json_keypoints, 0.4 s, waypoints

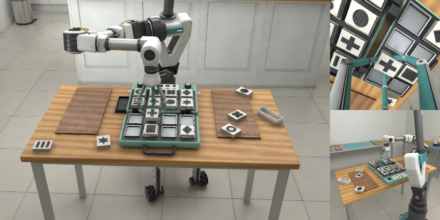R 529 -271 78, 1 0 -100, 92 -40 1, 55, tips 0 -30 198, 32 18 199, -31 17 199. Base. Camera 1865 -729 976, -79 31 -53, 36 93 0
{"arm": {"points": [527.2, -270.8, 197.5, 494.3, -255.8, 77.1, 563.0, -285.9, 77.9], "thumb": [0.0, -29.5, 197.8], "index": [31.8, 17.8, 199.1], "middle": [-31.3, 17.3, 198.9]}, "base": [0.0, 0.0, 0.000]}

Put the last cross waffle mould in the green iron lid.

{"arm": {"points": [526.9, -272.1, 181.5, 502.9, -259.9, 60.8, 557.8, -284.0, 62.3], "thumb": [0.0, -24.6, 196.8], "index": [10.9, 12.1, 194.1], "middle": [-10.3, 11.3, 193.9]}}
